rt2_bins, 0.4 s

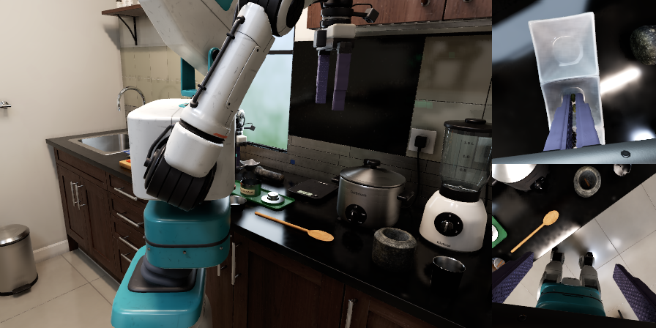R 372 29 432, 0 0 -100, 0 -100 0, 128. L 175 799 27, 0 0 -100, 45 -89 0, 7. Base. Camera 125 -754 511, 6 96 -29, 100 -6 2

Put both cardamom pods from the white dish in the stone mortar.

0 128 128 128 128 128 128 0 127 126 151 128 128 128 245 128 128 128
